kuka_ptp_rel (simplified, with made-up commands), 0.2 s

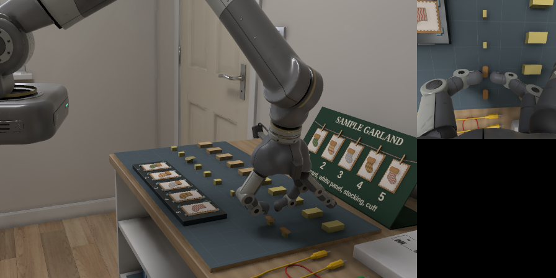R joints -5 55 -38 95 35 70 -92, 600 -149 43, -1 26 -96, 97 22 5, 13, tips 0 -19 158, 30 125 157, 0 17 161, -30 125 157. Torso joints 818. Base. Camera 334 -977 427, 15 95 -26, 99 -15 2

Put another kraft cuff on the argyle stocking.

PTP_REL {A1 0.87, A2 1.11, A3 0.53, A4 -0.98, A5 0.51, A6 -0.18, A7 -0.35}
GRIP(12.8)
